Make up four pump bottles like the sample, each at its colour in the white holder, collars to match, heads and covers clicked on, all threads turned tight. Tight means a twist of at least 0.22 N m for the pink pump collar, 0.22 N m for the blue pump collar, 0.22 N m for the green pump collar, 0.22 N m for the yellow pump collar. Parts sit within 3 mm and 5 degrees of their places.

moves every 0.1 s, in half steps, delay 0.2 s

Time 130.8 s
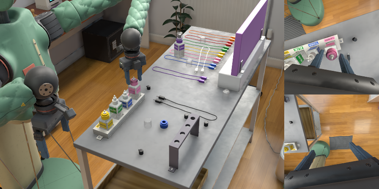C535 R429681444500600500468500405110e320665393 L481721587500600500585500552052e488644711

L521464469500434500500e513470463
L524478466500426500500e515476458
L524486466500424500500e517480458
L524492466500424500500e518482453
L524496466499426498500e517482456
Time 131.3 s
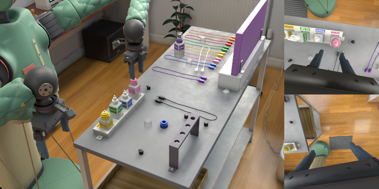C535 R429681444500600500468500405110e320665393 L486709580500600500551500586052e488635705

L524498466499424498500e516484454
L524502466500424500500e516486454
L524506466500426500500e516488454
L526508466499424498500e516488452
L526510466498424499500e516492452
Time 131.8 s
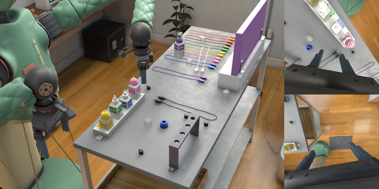C535 R429681444500600500468500405110e320665393 L493709570500600501481499598052e492629694

L524514466498424501500e515492450
L524518466500426500500e517492448
L524522466499426498500e516496446
L521524465499426498500e516498446
L524528466500424500500e516500444
